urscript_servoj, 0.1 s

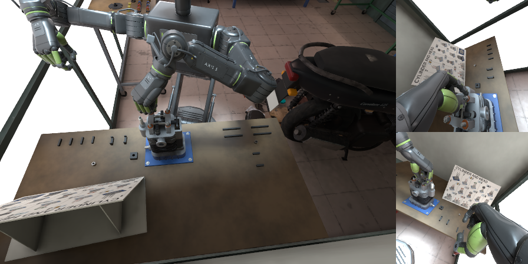R joints 116 72 -76 107 110 -84 27, 406 -269 1095, -9 24 -97, 94 35 0, 15, tips 17 26 107, 17 68 108, 7 43 74, -10 40 66, -21 39 59. L joints 95 26 -64 102 79 -87 34, 469 11 1029, 0 1 -100, -76 65 1, 0, tips 8 -36 125, 24 -54 126, 7 -45 70, -10 -42 62, -22 -40 56. Torso joints 298. Base. Camera 822 246 1498, -54 -10 -83, -24 97 3
servoj([2.0275, 1.2568, -1.3296, 1.8719, 1.9155, -1.4686, 0.4657]) # right
rq_move(214) # right
set_thumb([0.017, 0.026, 0.107]) # right
set_index([0.017, 0.068, 0.108]) # right
set_middle([0.007, 0.043, 0.074]) # right
set_ring([-0.010, 0.040, 0.066]) # right
set_little([-0.021, 0.039, 0.059]) # right
servoj([1.6630, 0.4533, -1.1208, 1.7723, 1.3761, -1.5158, 0.5977]) # left
rq_move(255) # left
set_thumb([0.008, -0.036, 0.125]) # left
set_index([0.024, -0.054, 0.126]) # left
set_middle([0.007, -0.045, 0.070]) # left
set_ring([-0.010, -0.042, 0.062]) # left
set_little([-0.022, -0.040, 0.056]) # left
set_torso([0.298])
set_base([0.000, 0.000, 0.0000])

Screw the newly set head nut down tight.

rq_move(213) # right
set_thumb([0.017, 0.025, 0.107]) # right
set_ring([-0.010, 0.041, 0.065]) # right
set_little([-0.022, 0.039, 0.060]) # right
servoj([1.6615, 0.4530, -1.1216, 1.7733, 1.3748, -1.5134, 0.5980]) # left
set_thumb([0.003, -0.035, 0.125]) # left
set_index([0.028, -0.056, 0.126]) # left
set_middle([0.007, -0.045, 0.069]) # left
set_ring([-0.010, -0.042, 0.063]) # left
set_little([-0.021, -0.040, 0.056]) # left
set_base([0.000, 0.000, -0.0002])
